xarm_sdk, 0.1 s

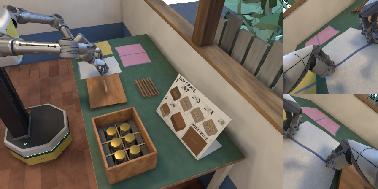R 647 -75 17, -1 6 -100, 100 5 0, 7, tips 17 43 136, 26 53 135, 7 79 135, -12 53 131. L 645 102 15, 0 -6 -100, -100 3 0, 0, tips 18 -47 133, 26 -53 135, 7 -74 133, -11 -61 132. Base. Camera 503 -1464 1046, 25 69 -68, 95 -32 2
right.set_servo_cartesian([647.2, -74.9, 17.3, -179.9, -3.5, 93.0])
right.set_gripper_position(55)
right.move_thumb(17.2, 43.1, 135.8)
right.move_index(25.6, 53.1, 135.4)
right.move_middle(6.7, 78.9, 135.4)
right.move_ring(-11.5, 52.8, 131.2)
left.set_servo_cartesian([644.6, 102.3, 15.0, 179.9, -3.4, -91.7])
left.set_gripper_position(3)
left.move_thumb(18.1, -46.7, 132.5)
left.move_index(26.3, -52.9, 135.4)
left.move_middle(6.7, -73.7, 133.4)
left.move_ring(-11.3, -61.4, 131.6)
base.move(0.0, 0.0, 0.0)

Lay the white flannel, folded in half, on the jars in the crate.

right.set_servo_cartesian([647.9, -75.6, 15.3, -179.9, -3.4, 92.9])
right.set_gripper_position(0)
right.move_thumb(21.2, 73.1, 122.8)
right.move_index(20.6, 37.1, 128.4)
right.move_middle(6.7, 69.9, 133.4)
right.move_ring(-11.5, 59.3, 131.3)
left.set_servo_cartesian([644.5, 101.8, 13.1, 179.7, -3.4, -91.6])
left.set_gripper_position(0)
left.move_thumb(20.4, -67.9, 121.9)
left.move_index(20.1, -35.9, 127.4)
left.move_middle(5.8, -70.3, 132.7)
left.move_ring(-11.3, -59.3, 131.6)
base.move(0.0, 0.2, 0.0)
